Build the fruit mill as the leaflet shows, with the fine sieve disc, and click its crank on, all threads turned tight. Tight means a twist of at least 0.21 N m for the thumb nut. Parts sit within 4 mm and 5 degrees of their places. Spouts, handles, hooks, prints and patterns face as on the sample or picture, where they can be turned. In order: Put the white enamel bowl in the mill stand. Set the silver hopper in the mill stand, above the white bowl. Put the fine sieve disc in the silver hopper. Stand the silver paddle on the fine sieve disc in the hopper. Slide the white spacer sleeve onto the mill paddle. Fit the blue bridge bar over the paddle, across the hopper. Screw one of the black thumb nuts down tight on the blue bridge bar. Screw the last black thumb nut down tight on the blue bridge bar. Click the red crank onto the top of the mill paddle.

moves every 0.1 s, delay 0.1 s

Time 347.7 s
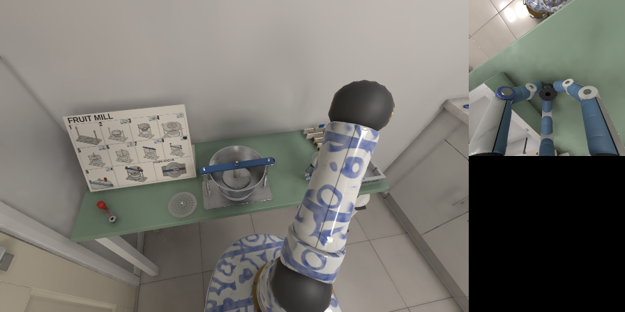C550 R586675372500600500435500576023t500483646i517510646m482511646e556553325 E489550

R484462500500479500500e487480480
R480460500500471500500e488480477
R478460499500466500500
R476463499500463500500
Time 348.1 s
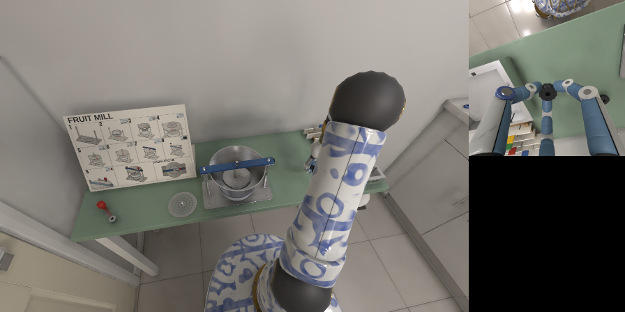C550 R580660373501600500416500554023t500483646i517510646m482511646e551545317 E489550

R476465498500462501500
R476467498500461501500
R475468497500461500500
R474470497500461500500
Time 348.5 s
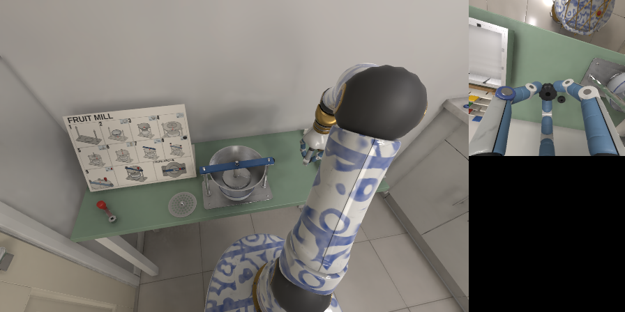C550 R569644372500600501400500500023t500483646i517510646m482511646e547538306 E489550

R473471497500461500500
R471472496500461500500
R468473495500462500500
R465476494500463500500
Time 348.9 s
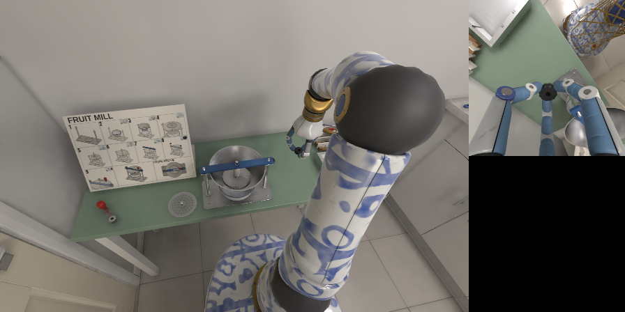C550 R557631371501600501417501444023t500483646i517510646m482511646e543534297 E489550

R462480493500465500500
R461491492500470501500
R463502491499476501500
R473512493499486500500
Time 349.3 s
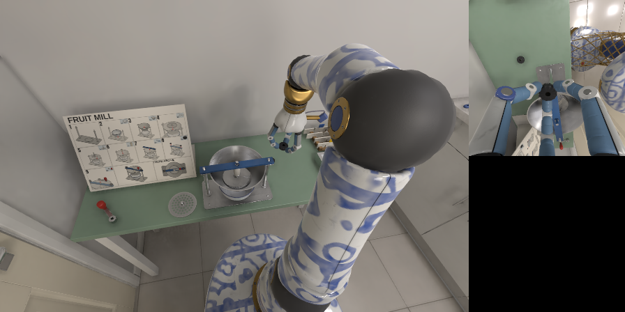C550 R541623368500600502456502410023t500483646i517510646m482511646e538532291 E489550

R484517496
R494512498
hold
hold
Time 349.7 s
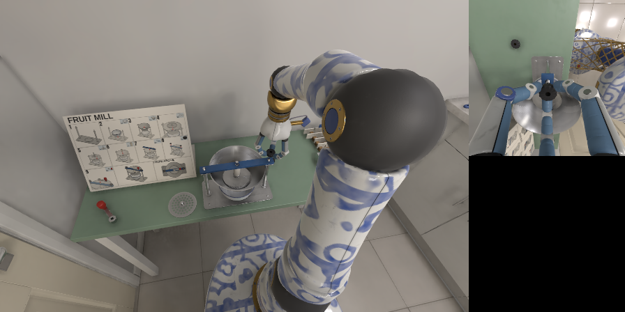C550 R533629365501600501468501405023t500483646i517510646m482511646e537532291 E489550

hold
R501506501
R502512500500500501500
R501511500
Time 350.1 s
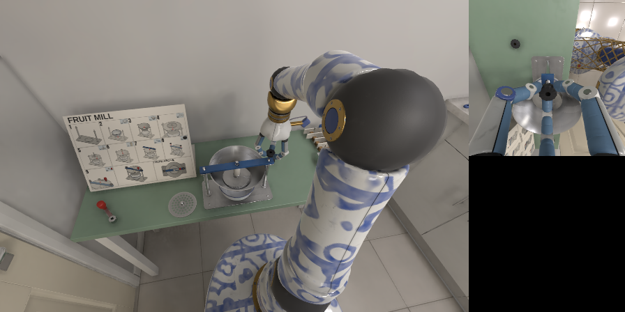C550 R533630366500600501467501406023t500483646i517510646m482511646e537532292 E489550

R499506500
R498504499
R498504500
R500503500
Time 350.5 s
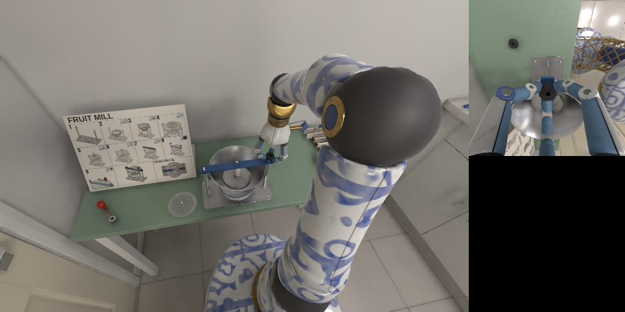C550 R533633365499600501467501406023t500483646i517510646m482511646e538532293 E489550

R501503500
hold
hold
R501501500500522500500
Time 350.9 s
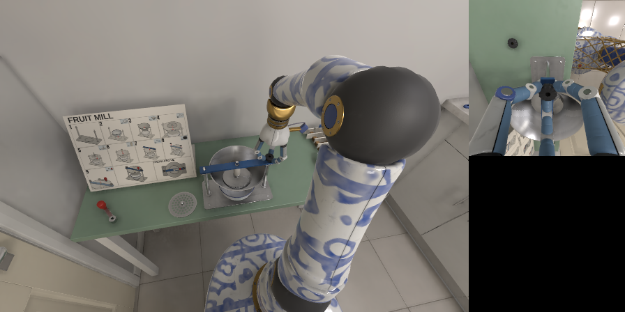C550 R533634365499600501467501405023t500483646i517510646m482511646e538532294 E489550

R501501500500545500500
R501501500500553500500
R501501500499554501500
R501501500499554501500
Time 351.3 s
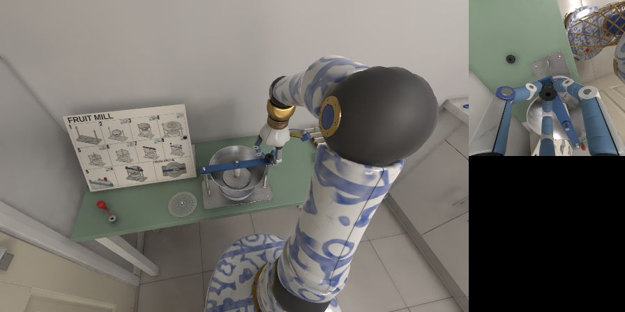C550 R533634365500600501425501434023t500483646i518510646m482511646e537532293 E489550

R501501500499554500500
R501501500499554500500t500519490i475486484m524484483
R501501500500554500500
R500501500500554500500
